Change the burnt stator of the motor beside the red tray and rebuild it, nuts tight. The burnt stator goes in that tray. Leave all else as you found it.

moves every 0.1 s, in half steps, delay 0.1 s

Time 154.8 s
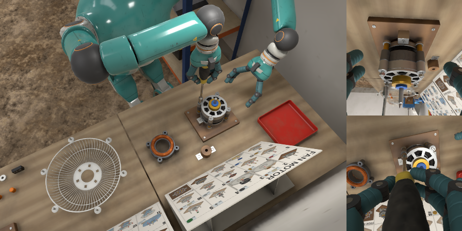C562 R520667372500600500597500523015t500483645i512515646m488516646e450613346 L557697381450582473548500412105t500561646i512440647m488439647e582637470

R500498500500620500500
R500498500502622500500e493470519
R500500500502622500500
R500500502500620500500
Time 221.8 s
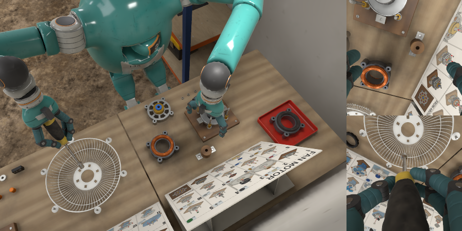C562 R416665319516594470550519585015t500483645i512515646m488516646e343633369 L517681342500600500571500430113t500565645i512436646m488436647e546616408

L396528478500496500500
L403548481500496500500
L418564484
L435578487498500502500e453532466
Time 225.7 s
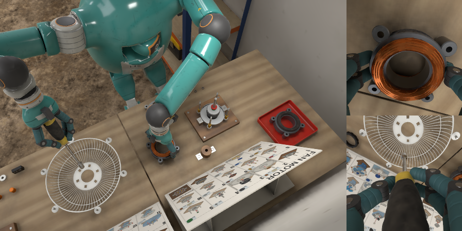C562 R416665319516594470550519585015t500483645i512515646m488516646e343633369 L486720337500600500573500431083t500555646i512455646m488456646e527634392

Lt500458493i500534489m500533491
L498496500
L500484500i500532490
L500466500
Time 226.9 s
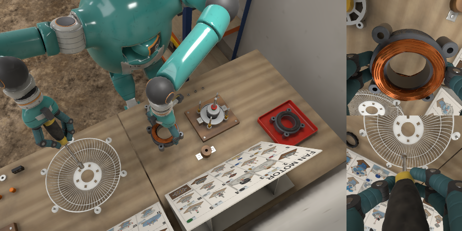C562 R416666319516594470550518585015t500483645i512515646m488516646e343633369 L490687339500600500566500425082t500556645i512456644m488457645e531619399

L566442541498538498500e561470546
L562464538500534500500e558484540
L546480528500526500500e544492531
L526490518500516500500e524496518
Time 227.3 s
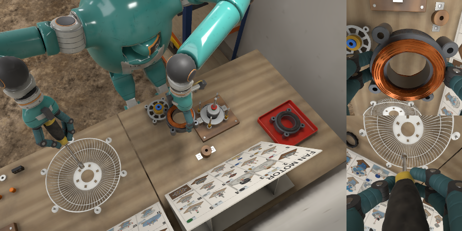C562 R417665319516594470550519585015t500483645i512515646m488516646e343633369 L504678348500600500544500410082t500556645i512456644m488457645e544613408

L510494508e510498508
L500492502500502500500e500498502
Le498496500
hold
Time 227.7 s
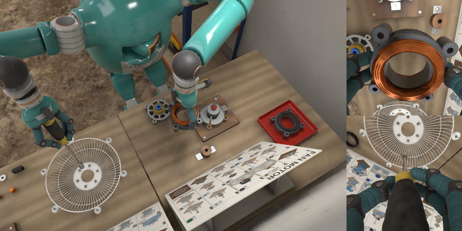C562 R416666319516594470550519585015t500483645i512515646m488516646e343633369 L506678349500600500539500408082t500556645i512456644m488457645e547613410

hold
hold
hold
B500500501
B500500510
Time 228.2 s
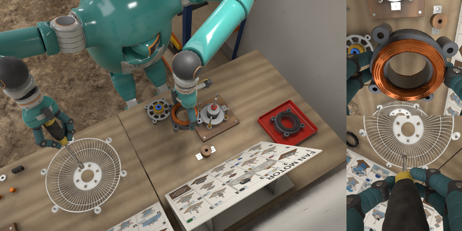C562 R416666319516594470550519585015t500483645i512515646m488516646e343633369 L506678349500600500540500408082t500556645i512456644m488457645e547613410

B500501527
B500501545
B500501557
B500501561
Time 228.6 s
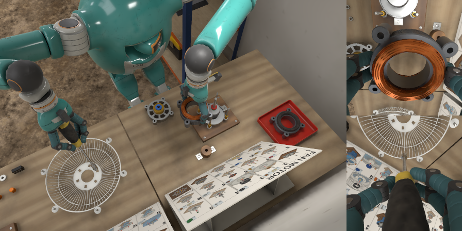C562 R430666317519594472541519589015t500483645i512515646m488516646e350633361 L516678355500600500548500412082t500556645i512456644m488457645e551613418

B499501558
B499501548
B500501532
B500500513
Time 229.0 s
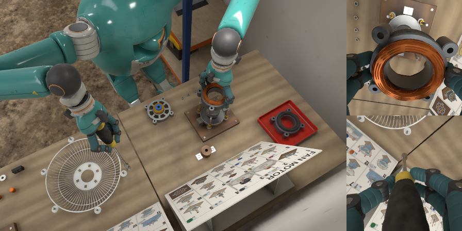C562 R454666317523594475527519595015t500483645i512515646m488516646e369633347 L533678368500600500562500421082t500556645i512456644m488457645e557613436

hold
Lt500456493
hold
hold
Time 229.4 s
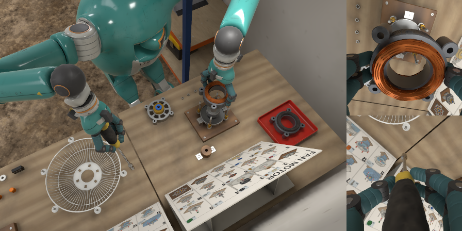C562 R455666316523594475526519595015t500483645i512515646m488516646e371633345 L533678369500600500562500422082t500555645i512456644m488457645e557613439

hold
hold
hold
L499508506496500503500
L502524510493500507500
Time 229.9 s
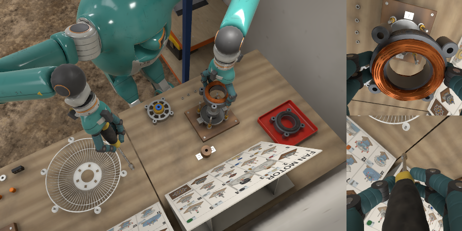C562 R455666316523594475526519595015t500483645i512515646m488516646e371633345 L533678369500600500562500422082t500555645i512456644m488457645e557613439

L504542509495500507500
L501546506495500505500
L499544504
L498530502
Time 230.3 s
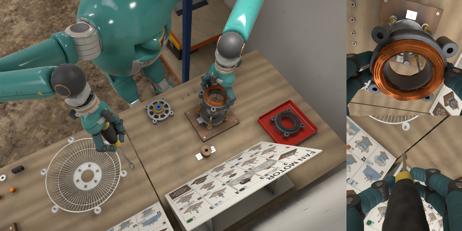C562 R455666316523594475526519595015t500483645i512515646m488516646e371633345 L534687370496600497562500422082t500555645i512456644m488457645e562617441

L498514502
hold
hold
hold
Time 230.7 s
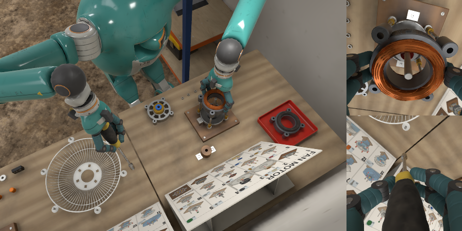C562 R455666316523594475526519595015t500483645i512515646m488516646e371633345 L534693370495600496562500422082t500555645i512456644m488457645e563619440

hold
L500498500
L500506498
L500512500
L500512500
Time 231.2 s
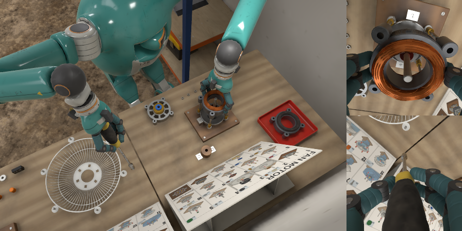C562 R455666316523594475526519595015t500483645i512515646m488516646e371633345 L534694370495600496562500422082t500555645i512456644m488457645e563620440

L500518502
L500530502
L500534500
L498530500
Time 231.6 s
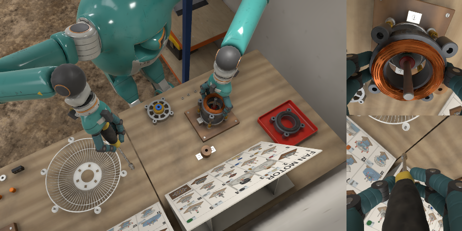C562 R455666316523594475526519595015t500483645i512515646m488516646e371633345 L534701370495600496562500422082t500555645i512456644m488456645e564622439

L498526500
Rt500522490i500483493m500483493 L498522500
L498516502e499506494
L500510502e500502498
